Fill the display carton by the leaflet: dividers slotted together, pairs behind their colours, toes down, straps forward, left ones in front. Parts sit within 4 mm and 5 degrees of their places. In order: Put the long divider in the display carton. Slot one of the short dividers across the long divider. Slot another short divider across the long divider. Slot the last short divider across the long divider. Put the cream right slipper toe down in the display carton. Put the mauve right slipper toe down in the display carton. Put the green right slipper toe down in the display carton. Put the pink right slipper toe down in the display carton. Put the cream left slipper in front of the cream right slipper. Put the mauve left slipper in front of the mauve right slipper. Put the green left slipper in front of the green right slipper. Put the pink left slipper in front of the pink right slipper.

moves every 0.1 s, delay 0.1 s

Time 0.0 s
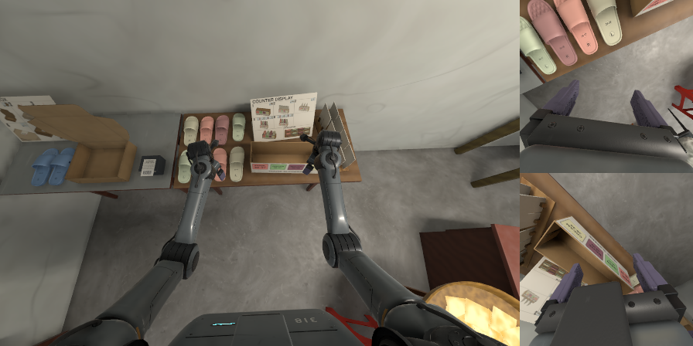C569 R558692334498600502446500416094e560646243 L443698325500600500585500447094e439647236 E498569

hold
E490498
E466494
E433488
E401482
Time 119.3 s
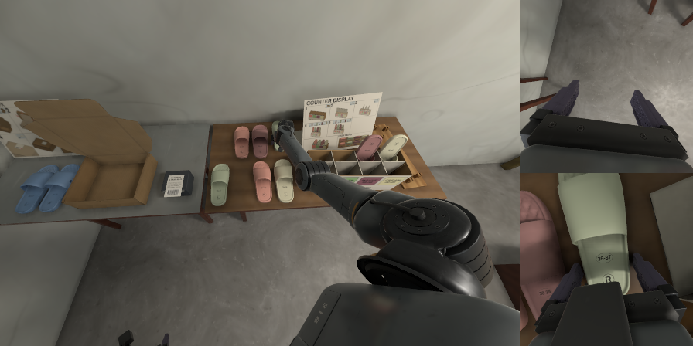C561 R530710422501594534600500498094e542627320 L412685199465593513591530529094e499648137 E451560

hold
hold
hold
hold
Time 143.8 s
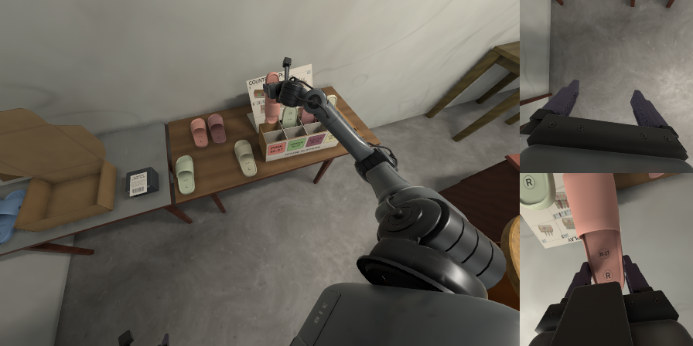C561 R511618424476544586404500473059e590620323 L412685199465593513591530529094e499648137 E451560

R500524500
R501534500
R501539500e509502494
R500540500e505504494
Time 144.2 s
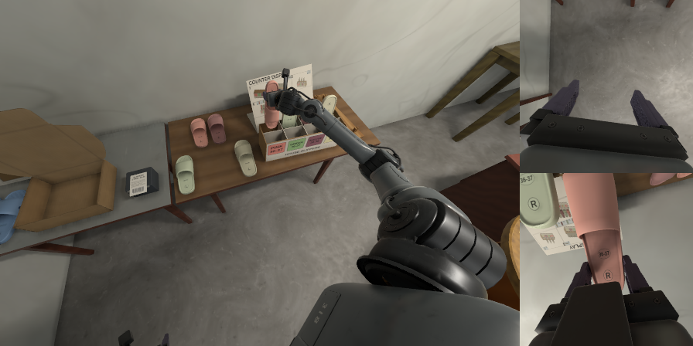C561 R511631424476544586404500473059e594620321 L412685199465593513591530529094e499648137 E451560

R499539499e502504495
R500537499e501505495
R500535500
R500535500
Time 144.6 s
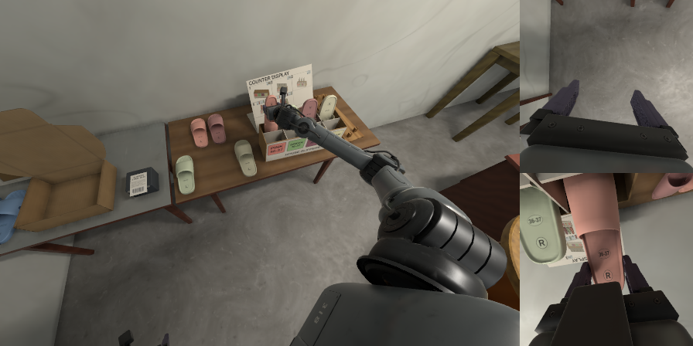C561 R511648424476544586404500473059e594622319 L412685199465593513591530529094e499648137 E451560

R500533500
R500527500
R500519500
R500513500
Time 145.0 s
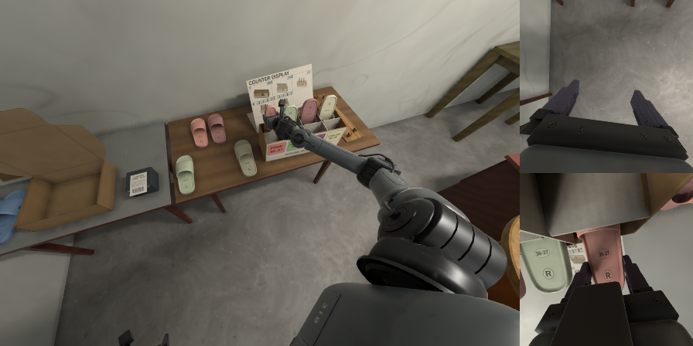C561 R511660424476544586404500473059e593624318 L412685199465593513591530529094e499648137 E451560

R500511500
hold
R500502500
R500500500
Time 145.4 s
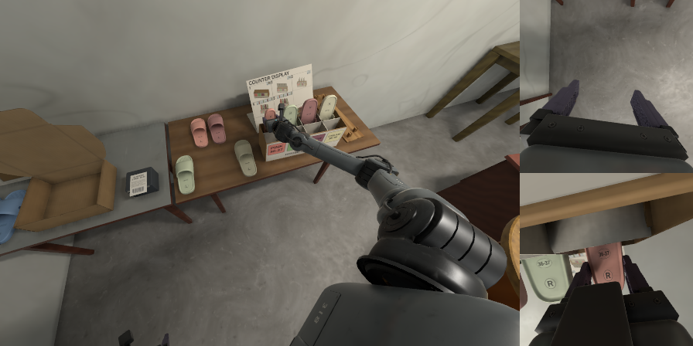C561 R511663424476544586404500473059e592625317 L412685199465593513591530529094e499648137 E451560

hold
hold
R500500500500500500525
hold
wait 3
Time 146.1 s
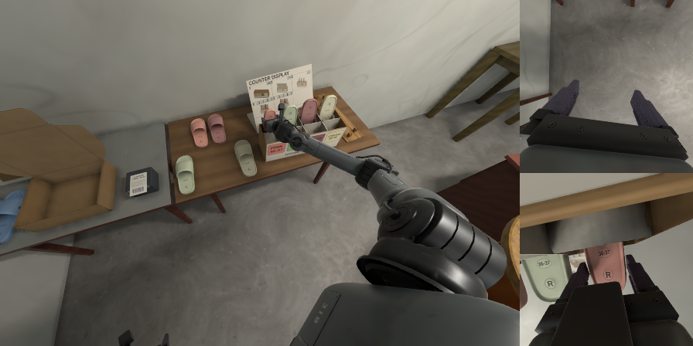C561 R511663424476544586404500473084e592625317 L412685199465593513591530529094e499648137 E451560

hold
R502496494
R505489484
R506484475499502503500e520498490
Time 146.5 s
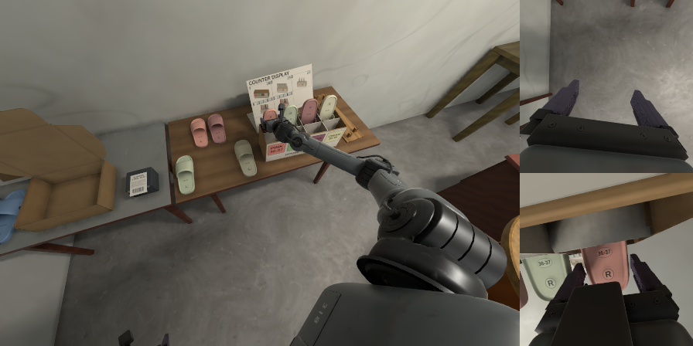C561 R512662422476544587404500474084e595624317 L412685199465593513591530529094e499648137 E451560

R506483472496504507500
R501486474492508513500
R496490480488512519500
R491494485486514522500
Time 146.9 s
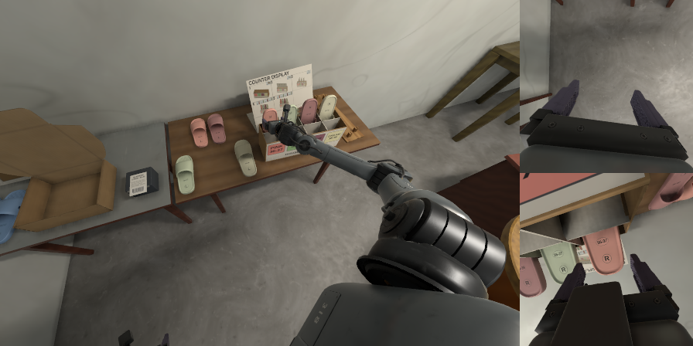C561 R513655410477548585403484483084e598628310 L412685199465593513591530529094e499648137 E451560

R488497487486515522500e471531480
R486498488487516522500e465530481
R485499489487517522500
R485499489486518521500
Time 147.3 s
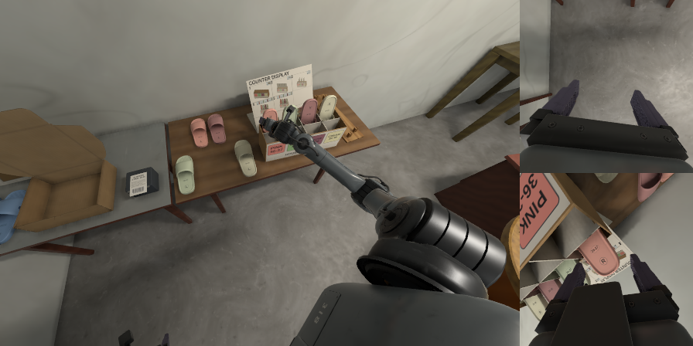C561 R508654405478558579414451512084e584641302 L412685199465593513591530529094e499648137 E451560

R485500489486518520500
R485502489487519519500
R485504490487520519500
R486505490487520518500
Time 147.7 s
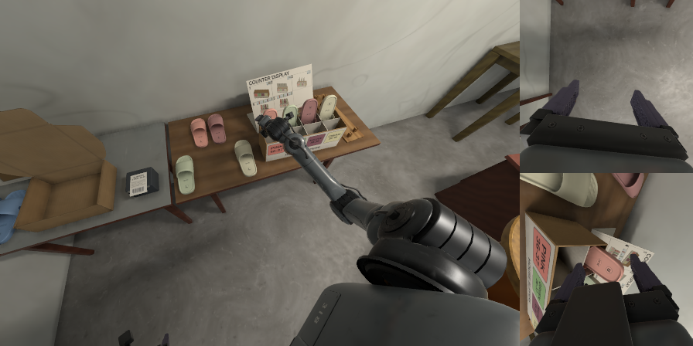C561 R502654400480567571440434546084e569647297 L412685199465593513591530529094e499648137 E451560

R486507491487520518500
R487509491488521517500
R488512491488522517500
R488514491488523516500
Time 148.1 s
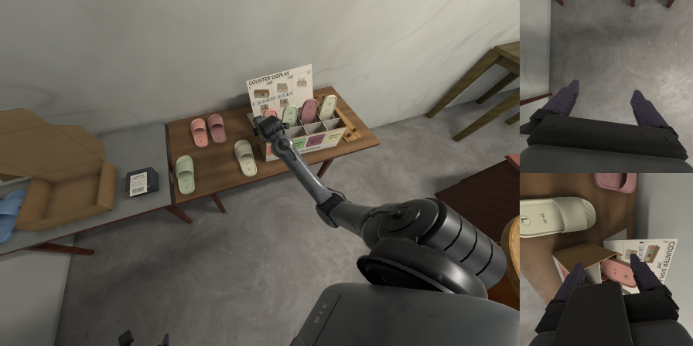C561 R496658396482575564478434572084e559648296 L412685199465593513591530529094e499648137 E451560

R488516491487523515500
R489517491488523515500
R490518491488524514500
R491519491488525513500
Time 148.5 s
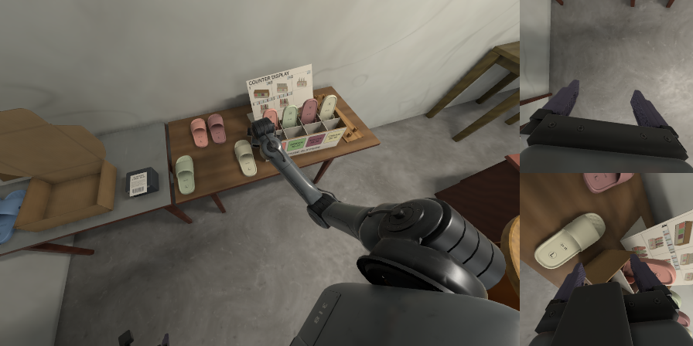C561 R490665392484582554521449583084e551647295 L412685199465593513591530529094e499648137 E451560

R490520492489525513500
R490521492489525512500
R491523491489525511500
R491523492489526510500
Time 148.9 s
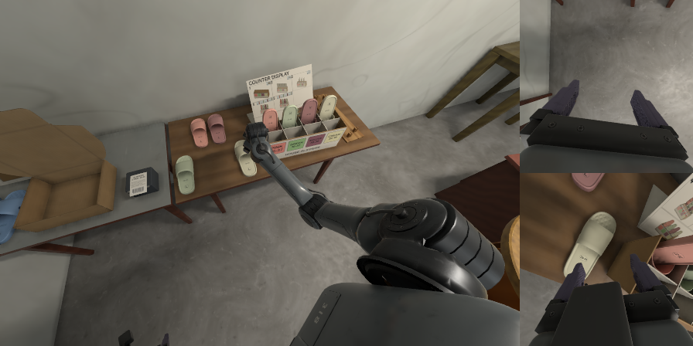C561 R486674388487588545560471575084e543646294 L412685199465593513591530529094e499648137 E451560

R492524492489527510500e476494498
R492524492490526509500e474493497
R492525492490526508500
R493526493491522506500
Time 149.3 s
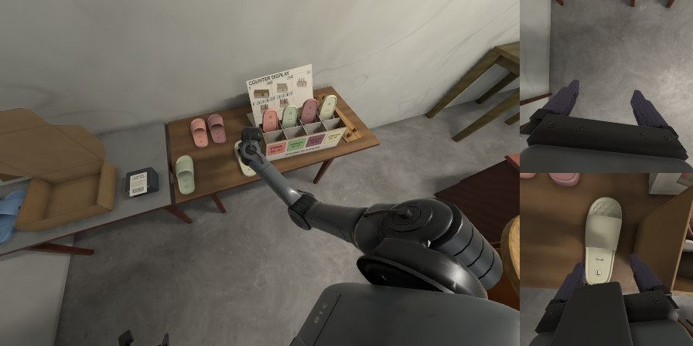C561 R483685384490593534588492547084e533643293 L412685199465593513591530529094e499648137 E451560

R495525496495514504500
R497519497498507502500
R499509498
hold
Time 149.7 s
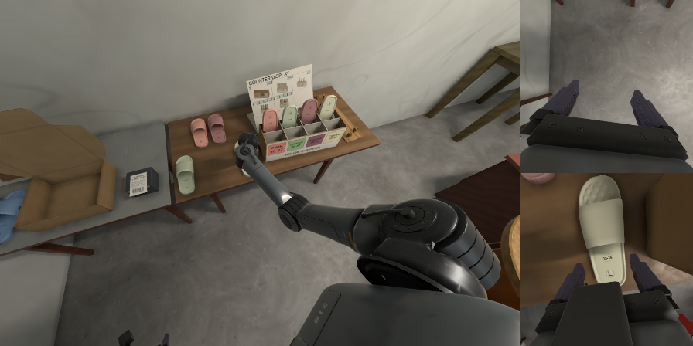C561 R481695382491595529596500530084e528642291 L412685199465593513591530529094e499648137 E451560

hold
hold
hold
R500511500500500500510
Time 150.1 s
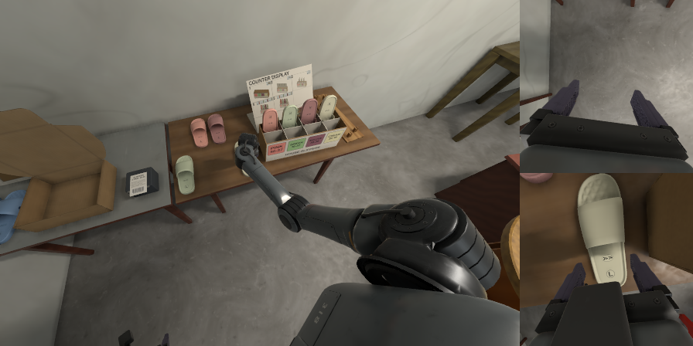C561 R481694383491595530595500530084e528642291 L412685199465593513591530529094e499648137 E451560

R501522501
R500527500
R500525501
R500522500
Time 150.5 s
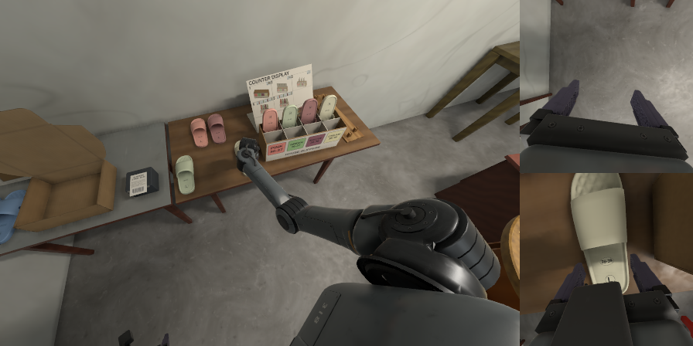C561 R481705383491595529595500530084e525641290 L412685199465593513591530529094e499648137 E451560

R500518500
R501512499
hold
hold
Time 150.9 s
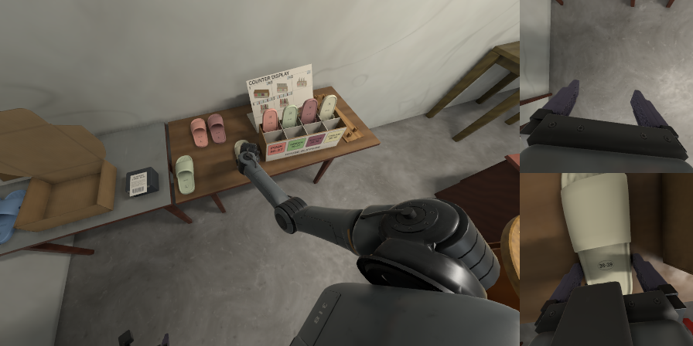C561 R481710383491595530595500530094e525641290 L412685199465593513591530529094e499648137 E451560

hold
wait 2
R500501500
hold
hold
